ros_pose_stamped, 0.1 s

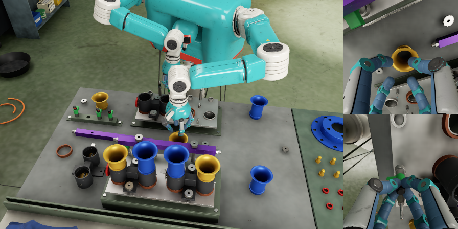R 284 61 114, 6 -4 -100, 95 -31 7, 6, tips 0 -9 122, 9 0 122, 0 11 123, -11 0 123. L 497 252 147, -1 0 -100, 78 -63 -1, 34, tips 0 24 123, 25 0 123, 0 -24 123, -24 0 123. Base. Camera 1107 670 916, -58 -43 -69, -59 80 0
right_pose: {position: {x: 0.2841, y: 0.0607, z: 0.1137}, orientation: {x: 0.809, y: 0.587, z: 0.012, w: 0.032}}
right_gripper: {position: 0.0059}
right_thumb: {thumb_x: 0.0000, thumb_y: -0.0087, thumb_z: 0.1221}
right_index: {index_x: 0.0095, index_y: 0.0000, index_z: 0.1225}
right_middle: {middle_x: 0.0000, middle_y: 0.0106, middle_z: 0.1234}
right_ring: {ring_x: -0.0110, ring_y: 0.0000, ring_z: 0.1232}
left_pose: {position: {x: 0.4973, y: 0.2525, z: 0.1471}, orientation: {x: -0.903, y: -0.430, z: 0.004, w: 0.002}}
left_gripper: {position: 0.0342}
left_thumb: {thumb_x: 0.0000, thumb_y: 0.0240, thumb_z: 0.1232}
left_index: {index_x: 0.0246, index_y: 0.0000, index_z: 0.1232}
left_middle: {middle_x: 0.0000, middle_y: -0.0235, middle_z: 0.1229}
left_ring: {ring_x: -0.0236, ring_y: 0.0000, ring_z: 0.1230}
base: {forward: 0.0000, left: 0.0000, turn_left: 0.000}

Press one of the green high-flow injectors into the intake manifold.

right_pose: {position: {x: 0.2837, y: 0.0606, z: 0.1045}, orientation: {x: 0.809, y: 0.587, z: 0.012, w: 0.032}}
right_gripper: {position: 0.0000}
right_thumb: {thumb_x: -0.0010, thumb_y: 0.0213, thumb_z: 0.0961}
right_index: {index_x: -0.0315, index_y: 0.0010, index_z: 0.0765}
right_middle: {middle_x: -0.0010, middle_y: -0.0324, middle_z: 0.0694}
right_ring: {ring_x: 0.0320, ring_y: 0.0010, ring_z: 0.0712}
left_pose: {position: {x: 0.4973, y: 0.2524, z: 0.1471}, orientation: {x: -0.903, y: -0.430, z: 0.004, w: 0.002}}
left_gripper: {position: 0.0344}
left_thumb: {thumb_x: 0.0000, thumb_y: 0.0239, thumb_z: 0.1229}
left_index: {index_x: 0.0250, index_y: 0.0000, index_z: 0.1235}
left_middle: {middle_x: 0.0000, middle_y: -0.0234, middle_z: 0.1221}
left_ring: {ring_x: -0.0236, ring_y: 0.0000, ring_z: 0.1227}
base: {forward: -0.0003, left: 0.0000, turn_left: 0.000}
